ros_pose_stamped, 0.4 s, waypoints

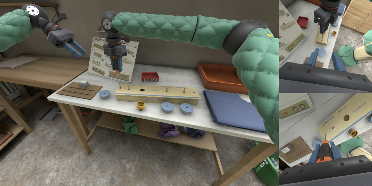R 710 174 189, 0 -1 -100, -44 -90 1, 33. L 687 341 272, 0 -71 -71, -100 -1 0, 44. Base. Camera 149 12 439, 81 6 -59, 8 -100 0
right_pose: {position: {x: 0.7103, y: 0.1743, z: 0.1886}, orientation: {x: 0.974, y: -0.226, z: 0.000, w: 0.004}}
right_gripper: {position: 0.0327}
left_pose: {position: {x: 0.6868, y: 0.3413, z: 0.2720}, orientation: {x: 0.655, y: -0.651, z: 0.272, w: 0.271}}
left_gripper: {position: 0.0443}
base: {forward: 0.0000, left: 0.0000, turn_left: 0.000}

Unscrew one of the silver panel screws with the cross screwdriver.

right_pose: {position: {x: 0.7101, y: 0.1720, z: 0.1860}, orientation: {x: 0.978, y: 0.210, z: -0.001, w: 0.004}}
right_gripper: {position: 0.0000}
left_pose: {position: {x: 0.6868, y: 0.3415, z: 0.2717}, orientation: {x: 0.655, y: -0.651, z: 0.272, w: 0.271}}
base: {forward: -0.0001, left: 0.0001, turn_left: 0.000}
